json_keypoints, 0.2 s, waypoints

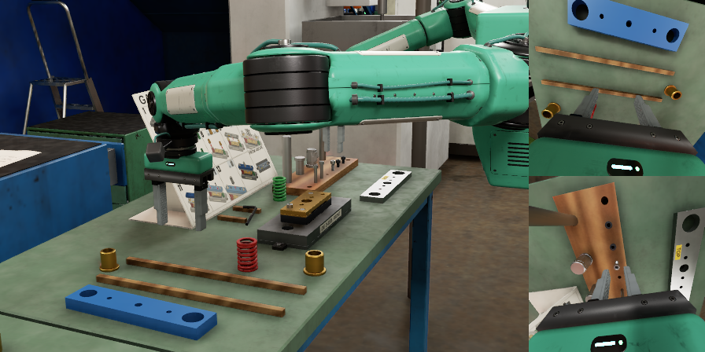R 596 -393 84, 1 0 -100, -100 0 -1, 26. L 595 370 122, 1 0 -100, 100 0 1, 68. Base. Camera -46 1349 513, 42 -87 -26, -90 -43 -3
{"right": {"points": [595.3, -392.1, 204.0, 619.5, -392.5, 84.2, 573.2, -392.6, 83.8]}, "left": {"points": [594.3, 369.9, 241.5, 639.2, 370.2, 122.0, 551.7, 370.4, 121.1]}, "base": [0.0, 0.0, 0.000]}

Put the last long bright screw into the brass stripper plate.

{"right": {"points": [595.6, -391.0, 204.0, 619.7, -391.4, 84.2, 573.4, -391.4, 83.8]}, "left": {"points": [594.3, 370.0, 241.5, 639.2, 370.2, 121.9, 551.7, 370.5, 121.1]}}
